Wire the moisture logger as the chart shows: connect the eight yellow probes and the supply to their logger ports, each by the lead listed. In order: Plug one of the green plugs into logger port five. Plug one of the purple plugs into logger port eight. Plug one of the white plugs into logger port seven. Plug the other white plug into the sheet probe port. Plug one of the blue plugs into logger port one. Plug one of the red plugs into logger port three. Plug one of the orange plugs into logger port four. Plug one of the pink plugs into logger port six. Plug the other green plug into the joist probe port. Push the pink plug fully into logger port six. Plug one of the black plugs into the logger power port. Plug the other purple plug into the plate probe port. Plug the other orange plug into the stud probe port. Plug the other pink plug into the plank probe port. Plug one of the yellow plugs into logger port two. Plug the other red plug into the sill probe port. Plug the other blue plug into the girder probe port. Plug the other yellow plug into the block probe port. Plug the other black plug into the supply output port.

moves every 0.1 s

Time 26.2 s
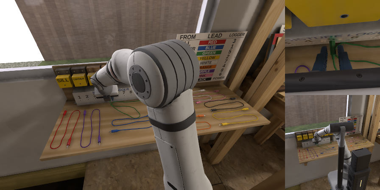C538 R451618394492586550599499516020e506525299 E491538

R501489491
R499482482
R493479473499498500500
R482481467499497500500
R469485465500496500500
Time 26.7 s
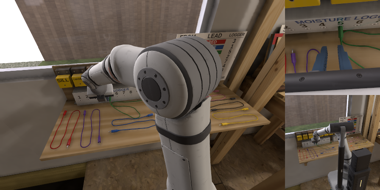C538 R446609381491587549598500519020e509522290 E491538

R459490466500496500500
R454496468499496500500
R456503473499496500500
R461509480500497500500
R471514488500497500500
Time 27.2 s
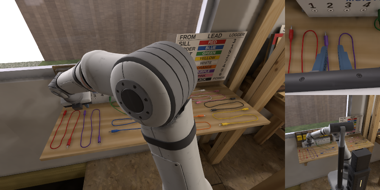C538 R424610367488587549597499525020e502524288 E491538

R483518496
R493515501
hold
hold
R500499500
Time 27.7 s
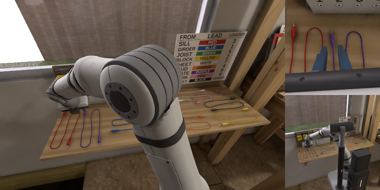C538 R421614367487587548596499527020e497525290 E491538

hold
R499505503
R498515509
R496522514500501500500
R496523515
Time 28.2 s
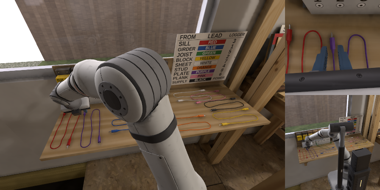C538 R419621371488587548597500526020e494527293 E491538

R497520512500501500500
R498516509
R498510505
R500504502
hold
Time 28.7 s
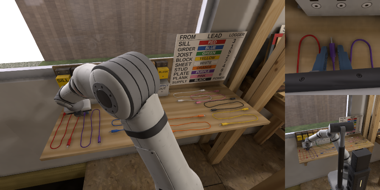C538 R418627375488587548597500525020e490530297 E491538

R500502501
hold
R500502501500500500480
hold
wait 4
R500496499
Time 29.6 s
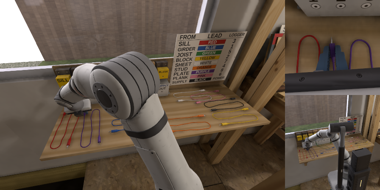C538 R419627375488587548597499525010e490530297 E491538

R500486498
R507473496
R519466495500501500500
R535468497500502500500
R550475500500502500500
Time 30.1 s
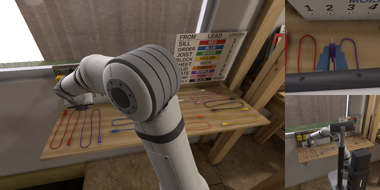C538 R427614373488587548597500524010e500525291 E491538

R559483503500502500500
R563490505500503500500
R563496508
R563501510500503499500
R562505514500503499500
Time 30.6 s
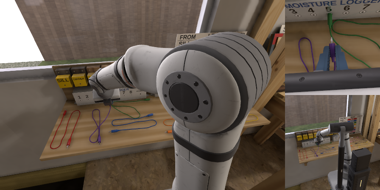C538 R459609376490587549598500520010e518519282 E491538

R560509519
R552514524500502500500
R539517528501503500500
R523516530
R508511528
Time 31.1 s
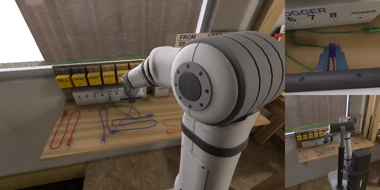C538 R483616388491587549599500517010e521520286 E491538

R500506520
hold
hold
hold
hold
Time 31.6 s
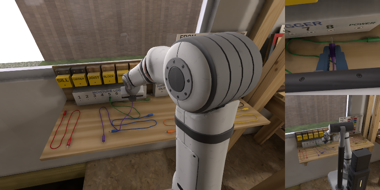C538 R483618393492586550599500517010e520521290 E491538

R499501505
R498501509
R499501509
R499500507
R499499506
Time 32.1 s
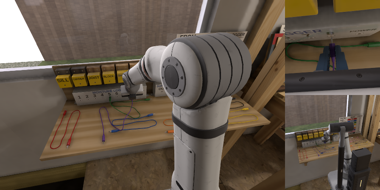C538 R483618397492587549599500517010e519522293 E491538

R499500506
R499500507
R498501510
R498501512
R498501513
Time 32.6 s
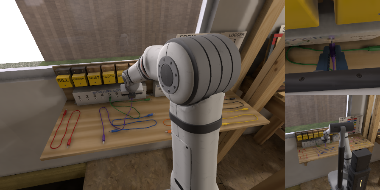C538 R482618400492587548599500517011e518522297 E491538

R498502513
hold
hold
hold
R500501503
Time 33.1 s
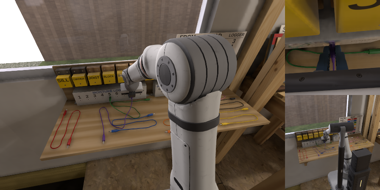C538 R482618401492587548599500517010e517523298 E491538

R500500500
R500500499
hold
hold
R500500499500500500510
R500500499500500500509
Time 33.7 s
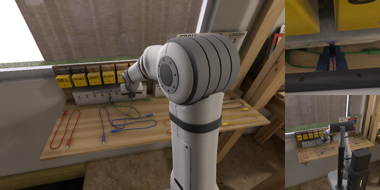C538 R482618401492586550599500517010e518522296 E491538

hold
hold
hold
hold
R501495496
R502487489
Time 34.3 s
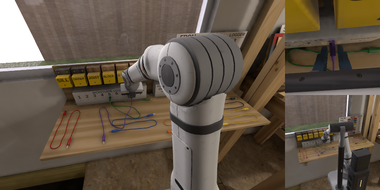C538 R482617399492586550599500516019e518522295 E491538

R509480483
R520476480
R534476483
R547477491
R556481499
